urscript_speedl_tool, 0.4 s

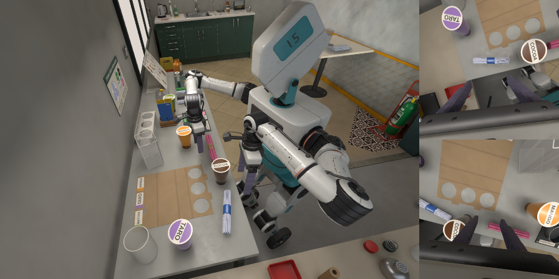R -87 677 696, 1 100 0, -31 0 95, 64. L 104 627 446, -9 99 -12, -6 12 99, 103. Base. Camera 862, -3 68 74, 100 5 0

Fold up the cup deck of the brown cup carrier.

speedl(in_tool([0.073, 0.061, 0.119, 0.00, 0.00, 0.22]), a=5) # right
rq_move(155) # right
speedl(in_tool([0.092, 0.060, 0.012, 0.22, 0.28, 0.95]), a=5) # left
rq_move(70) # left
set_base([0.000, 0.000, 0.000])
